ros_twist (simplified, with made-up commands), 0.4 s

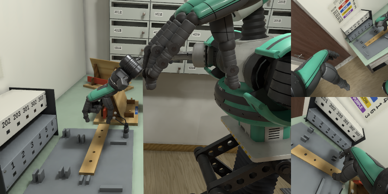R 544 -21 107, 4 -6 -100, 100 3 4, 37, tips 15 11 124, 15 83 126, 6 43 75, -10 40 66, -21 39 60. L 316 345 355, -1 0 -100, -100 -1 1, 96, tips 15 12 123, 21 -106 124, 4 -106 125, -13 -107 122, -28 -104 102. Base. Camera 382 631 423, 0 -95 -32, -100 -2 5

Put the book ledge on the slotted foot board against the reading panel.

right_twist: {linear: {x: -0.003, y: 0.059, z: -0.112}, angular: {x: -0.01, y: -0.03, z: -0.01}}
right_gripper: {position: 0.037}
right_thumb: {thumb_x: 0.000, thumb_y: 0.000, thumb_z: 0.000}
right_index: {index_x: 0.000, index_y: 0.000, index_z: 0.000}
right_middle: {middle_x: 0.000, middle_y: 0.000, middle_z: 0.000}
right_ring: {ring_x: 0.000, ring_y: 0.000, ring_z: 0.000}
right_little: {little_x: 0.000, little_y: 0.000, little_z: 0.000}
left_twist: {linear: {x: 0.000, y: 0.000, z: 0.000}, angular: {x: 0.00, y: 0.00, z: 0.00}}
left_gripper: {position: 0.096}
left_thumb: {thumb_x: 0.000, thumb_y: 0.000, thumb_z: 0.000}
left_index: {index_x: 0.000, index_y: 0.000, index_z: 0.000}
left_middle: {middle_x: 0.000, middle_y: 0.000, middle_z: 0.000}
left_ring: {ring_x: 0.000, ring_y: 0.000, ring_z: 0.000}
left_little: {little_x: 0.000, little_y: 0.000, little_z: 0.000}
cmd_vel: {linear: {x: 0.000, y: 0.000}, angular: {z: 0.000}}
